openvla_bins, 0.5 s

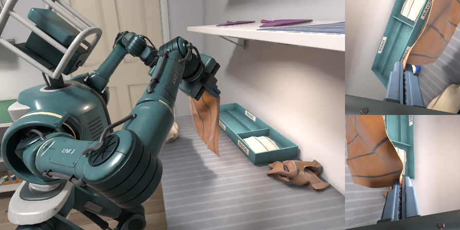R 127 -67 659, 58 35 74, 54 -84 -2, 2. L 34 -132 848, 77 53 36, -57 82 2, 2. Base. Camera 498, -7 -92 -39

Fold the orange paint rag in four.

145 132 134 138 131 120 0 143 127 136 142 121 112 1 128 128 128
